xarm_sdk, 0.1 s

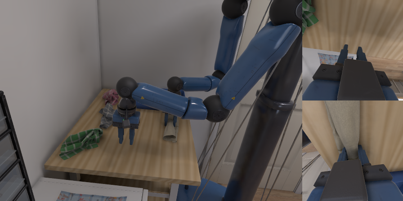R 340 -64 16, 0 -1 -100, 100 -8 0, 34. L 543 194 93, 0 0 -100, -99 10 0, 30. Base. Camera 480 828 583, -3 -90 -44, -100 0 6
right.set_servo_cartesian([339.8, -63.8, 16.3, -180.0, 0.3, 85.4])
right.set_gripper_position(307)
left.set_servo_cartesian([542.8, 193.9, 92.7, 179.9, -0.1, -95.9])
left.set_gripper_position(272)
base.move(0.0, 0.0, 0.0)

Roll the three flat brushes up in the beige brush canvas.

right.set_servo_cartesian([339.9, -63.9, 17.0, -180.1, -0.2, 85.4])
right.set_gripper_position(388)
base.move(-0.2, 0.0, 0.0)
